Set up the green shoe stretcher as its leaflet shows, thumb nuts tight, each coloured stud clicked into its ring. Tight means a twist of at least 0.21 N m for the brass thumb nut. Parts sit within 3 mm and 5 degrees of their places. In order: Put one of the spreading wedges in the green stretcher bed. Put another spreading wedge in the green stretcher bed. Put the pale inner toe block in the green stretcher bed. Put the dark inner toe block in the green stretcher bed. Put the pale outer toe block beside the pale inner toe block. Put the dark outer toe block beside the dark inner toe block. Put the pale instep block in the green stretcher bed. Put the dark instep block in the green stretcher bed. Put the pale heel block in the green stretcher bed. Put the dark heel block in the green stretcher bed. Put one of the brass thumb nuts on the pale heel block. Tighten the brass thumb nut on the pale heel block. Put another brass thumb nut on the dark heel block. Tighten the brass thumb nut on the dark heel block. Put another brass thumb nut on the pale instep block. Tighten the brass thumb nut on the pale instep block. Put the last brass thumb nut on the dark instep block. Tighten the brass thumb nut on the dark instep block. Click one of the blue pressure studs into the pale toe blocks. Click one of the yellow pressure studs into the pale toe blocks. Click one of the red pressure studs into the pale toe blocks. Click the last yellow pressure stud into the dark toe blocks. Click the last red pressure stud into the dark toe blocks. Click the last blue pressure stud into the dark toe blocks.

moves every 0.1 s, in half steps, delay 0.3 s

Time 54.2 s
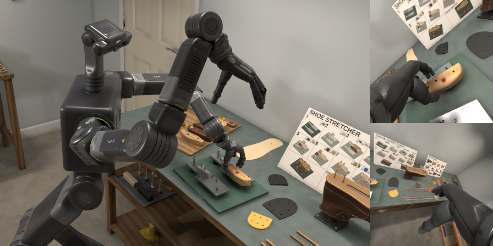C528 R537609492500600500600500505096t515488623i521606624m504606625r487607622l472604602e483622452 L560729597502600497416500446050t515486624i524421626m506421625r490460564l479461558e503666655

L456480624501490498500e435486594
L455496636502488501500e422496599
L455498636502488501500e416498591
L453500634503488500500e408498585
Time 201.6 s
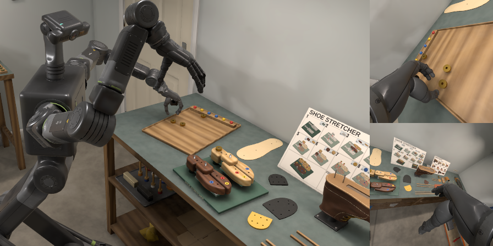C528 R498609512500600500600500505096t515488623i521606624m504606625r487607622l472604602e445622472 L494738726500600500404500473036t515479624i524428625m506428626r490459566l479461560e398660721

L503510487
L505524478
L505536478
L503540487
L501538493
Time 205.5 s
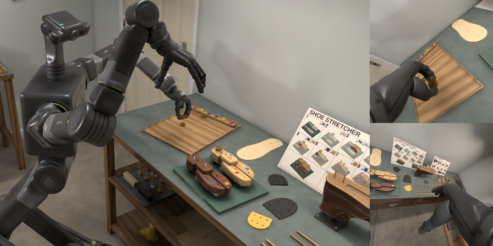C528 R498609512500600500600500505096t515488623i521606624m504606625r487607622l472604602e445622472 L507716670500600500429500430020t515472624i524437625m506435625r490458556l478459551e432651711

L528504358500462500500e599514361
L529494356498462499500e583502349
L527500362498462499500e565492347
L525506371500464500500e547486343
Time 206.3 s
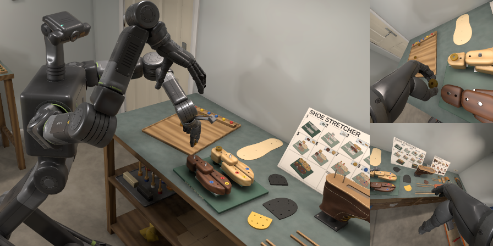C528 R499610512500600500600500505096t515488623i521606624m504606625r487607622l472604602e445622472 L519718614499600501475500403020t515472624i524437625m506435625r490458556l478459551e472650658

hold
hold
hold
hold
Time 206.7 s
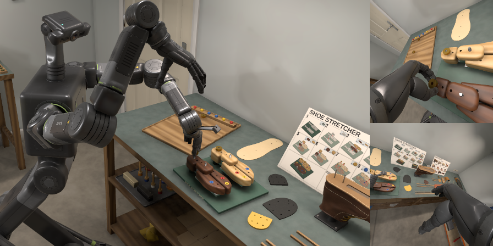C528 R499609512500600500600500505096t515488623i521606624m504606625r487607622l472604602e445622473 L520724608500600500480500402020t515472624i524437625m506435625r490458556l478459551e474654646

hold
L496498505
L495498506
hold
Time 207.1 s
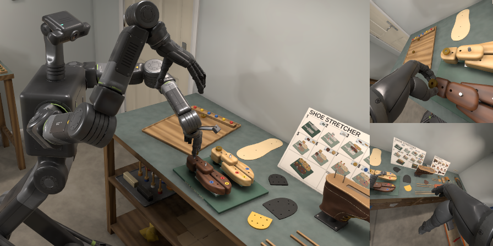C528 R499609512500600500600500505096t515488623i521606624m504606625r487607622l472604602e445622472 L520724608500600500480500402020t515472624i524437625m506435625r490458556l478459551e474654646

hold
hold
L499500502500498503500
L500502503501498506500
L500504503
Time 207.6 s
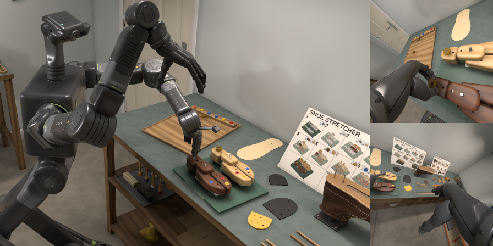C528 R499609512500600500600500505096t515488623i521606624m504606625r487607622l472604602e445622472 L520724609500600500480500402020t515472624i524437625m506435625r490458556l478459551e474654647

L499504502
L497504503
L497504503
L497504503
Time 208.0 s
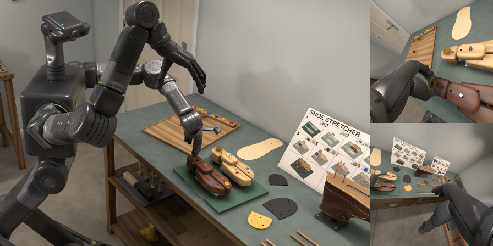C528 R499609512500600500600500505096t515488623i521606624m504606625r487607622l472604602e445622472 L520725609497600500481500402020t515472624i524437625m506435625r490458556l478459551e474655646

L499504502
hold
hold
hold
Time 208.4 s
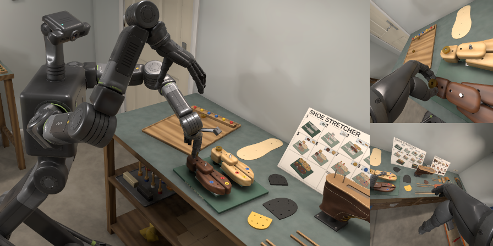C528 R499609512500600500600500505096t515488623i521606624m504606625r487607622l472604602e445622472 L520726609497600500481500402020t515472624i524437625m506435625r490458556l478459551e474656646

L497500500
L496504502
L496506502
L497506503501506498500
L499504502501530498500
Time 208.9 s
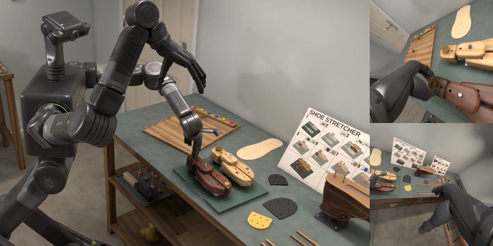C528 R499609512500600500600500505096t515488623i521606624m504606625r487607622l472604602e445622472 L520727609497600500481500402020t515472624i524437625m506435625r490458556l478459551e474656646

L497500500500556500500
L497498500499572502500e494474546
L497498500500576500500
L497498500500576500500
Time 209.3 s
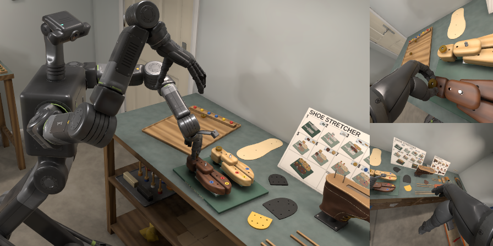C528 R499609512500600500600500505096t515488623i521606624m504606625r487607622l472604602e445622472 L520728609498600501469501405020t515472624i524437625m506435625r490458556l478459551e474656647

L497498500500570500500e487482551
L497498500500546500500
L497498500500520500500
hold
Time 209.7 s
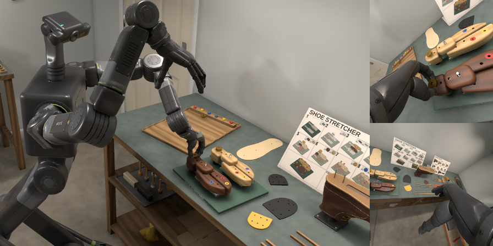C528 R499609512500600500600500505096t515488623i521606624m504606625r487607622l472604602e445622473 L520728609498600502426500433020t515471624i524436625m506435625r490458556l478459551e472651657

hold
hold
Lt500490498i499505499m500507498
Lt500501500i500501500m500501500
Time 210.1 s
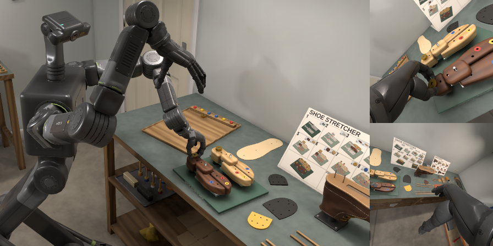C528 R499609512500600500600500505096t515488623i521606624m504606625r487607622l472604602e445622472 L520728609499600503417500445021t515472625i524436625m506435626r490458556l478459551e471650661

Li500499500m500499500
Lt500501500i500498500m500498500
Lt500501500i500498500m500498500
Lt500503500i500498500m500498500
Lt500505500i500495500m500494499r500501504l500501502
L497498503m500495499l500502505
Lm500497500r500501507
hold
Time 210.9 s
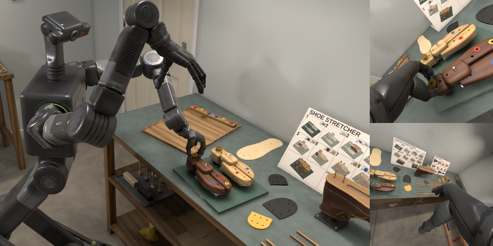C528 R499609512500600500600500505096t515488623i521606624m504606625r487607622l472604602e445622472 L520728608499600503417500445028t515475625i524433625m506432626r490458556l478459552e471650661

L501496506498500499500i500499500m500501500r500500504l501500502
L508494512497500497500l501500502
L509494520495494496500r500500502
L505494529497482497500l500500502
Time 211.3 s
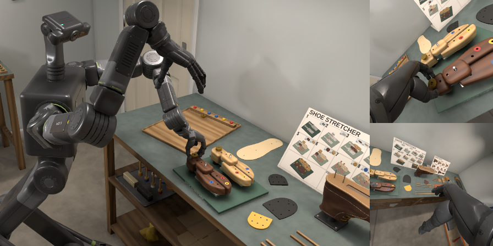C528 R499609512500600500600500505096t515488623i521606624m504606625r487607622l472604602e445622472 L520728609499600502417500445035t515478625i524429626m506428626r490460564l478461557e471650661

L500496536498470499500
L500498536500466500500t498495499r500500501e500502500
L505498529500466500500t498492499e503500490
L511498522500466500500t500490499
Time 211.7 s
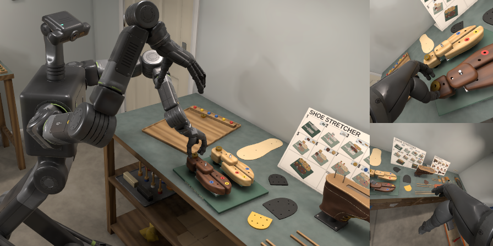C528 R498609512500600500600500505096t515488623i521606624m504606625r487607622l472604602e445622472 L521727612500600500421500439040t516483625i524428626m506428625r490459565l478461559e470650664

L514498514501466498500t502490499l501500500
L519498505501466498500t505490499
L519496495498466499500t507492499
L518498487498466499500t509495499
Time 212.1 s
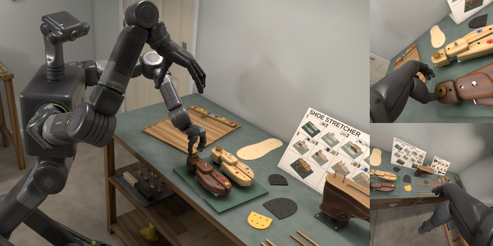C528 R498609512500600500600500505096t515488623i521606624m504606625r487607622l472604602e445622473 L522728617500600500439500421037t509480624i524428626m506428625r490459566l478461559e471651662

L511500480500466500500t509501500
L502500478500466500500t507505501
L491498480500466500500t505508502
L481498485501468498500t501508502e505506465
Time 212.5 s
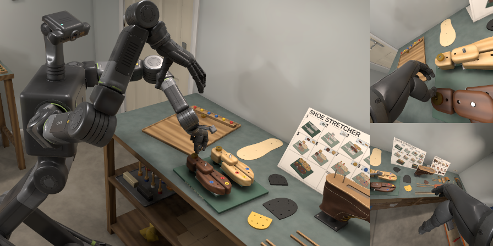C528 R499609512500600500600500505096t515488623i521606624m504606625r487607622l472604602e445622473 L526728617500600500456500410025t514469622i524428626m506428625r490459566l479461559e472653657

L475498490500474500500t499508502
L471498495t496509502
L469498500500496500500t494508501
L467500509t491505500
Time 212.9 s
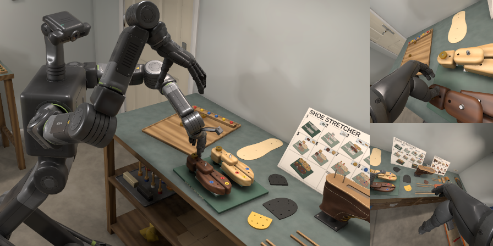C528 R499609512500600500600500504096t515488623i521606624m504606625r487607622l472604602e445622472 L524728613500600501479501402031t522474624i524428626m506428625r490459566l479461559e474656648

L471500517t489500500
L479498526t490496499
L492498529t493493499
L507498526t497493499
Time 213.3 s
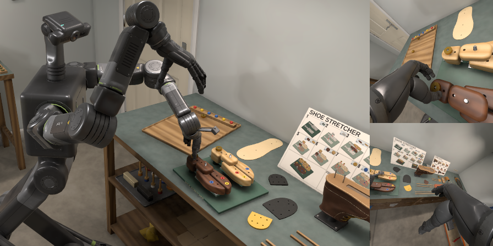C528 R499610511500600500600500504096t515488623i521606624m504606625r487607622l472604602e445622472 L519728612500600500481500402043t519486625i524428626m506428625r490459566l479461559e473656650

L518498519t500493500
L524498512t503495500
L526498503t506495500
L528498494t510496500
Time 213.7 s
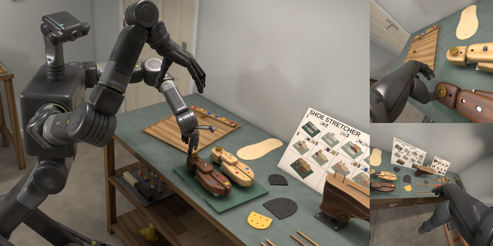C528 R498609512500600500600500505096t515488623i521606624m504606625r487607622l472604602e445622473 L519728618500600501481500402037t507480624i524428626m506428625r490459566l479461559e473655654

L527498483t513500501
L520498475t514505502
L505502471t510509502
L490500474t505510502
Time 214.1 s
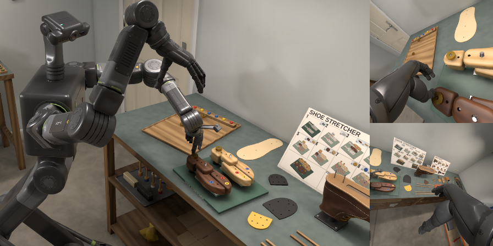C528 R498609512500600500600500505096t515488623i521606624m504606625r487607622l472604602e445622473 L523728618500600501480501402027t508470622i524428626m506428625r490459566l479461559e473656653

L479498481t501509501e500492490
L471498492t498506501
L468498502t495504501
L468498510t494501500
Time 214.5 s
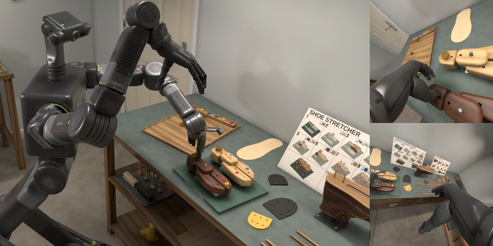C528 R499610511500600500600500504096t515488623i521606624m504606625r487607622l472604602e445622472 L524728613500600501481501402033t522476624i524428626m506428625r490459566l479461559e474657648

L475498518t491498500
L483498525t491494499
L493498528t493492499
L506498528t496490499
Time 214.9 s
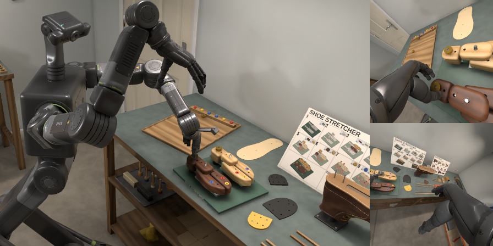C528 R499609512500600500600500505096t515488623i521606624m504606625r487607622l472604602e445622472 L519728612500600500480500402043t521486625i524428626m506428625r490459566l479461559e473655650

L517498524t499489499
L526498516t502489499
L529498505t506490499
L531498494t509494499
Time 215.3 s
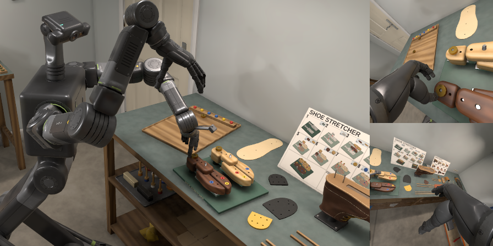C528 R498609512500600500600500505096t515488623i521606624m504606625r487607622l472604602e445622473 L518728617500600500480500402040t509483625i524428626m506428625r490459566l479461559e473655654

L525498484t511499500
L519498477t510505502
L506500474t507508502
L492500475t504510503
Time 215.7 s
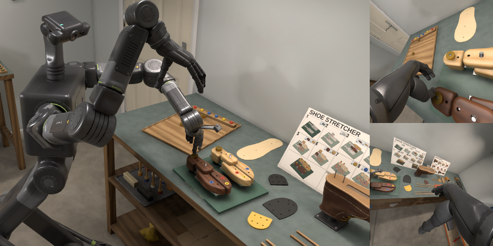C528 R498609512500600500600500505096t515488623i521606624m504606625r487607622l472604602e445622473 L523728618500600501481501402025t510468622i524428626m506428625r490459566l479461559e473656653

L479500481t501512502
L470500489t498513502
L470500489t495511501
L479500481t491508501e500496487
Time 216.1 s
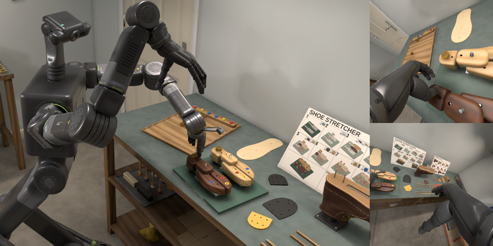C528 R499610512500600500600500504096t515488623i521606624m504606625r487607622l472604602e445622472 L524728613500600501481501402028t522471623i524428626m506428625r490459566l479461559e474657648

L488498480t490503500
Lt495498500
L497498497t499495500
hold
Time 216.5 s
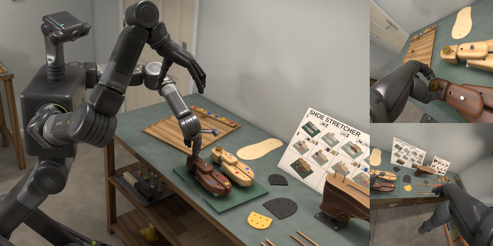C528 R498609512500600500600500505096t515488623i521606624m504606625r487607622l472604602e445622472 L520728609500600501481501402041t516484625i524428626m506428625r490459566l479461559e474656646

hold
L500498510
L501498518
L493498525
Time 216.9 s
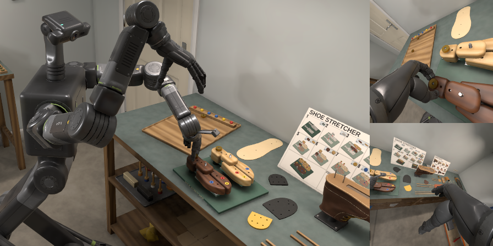C528 R499609512500600500600500505096t515488623i521606624m504606625r487607622l472604602e445622472 L520728609500600501481501402036t515479625i524428626m506428625r490459566l479461559e474656646

L483498527
L480498531t499496499
L486498530
L499498530t499491499
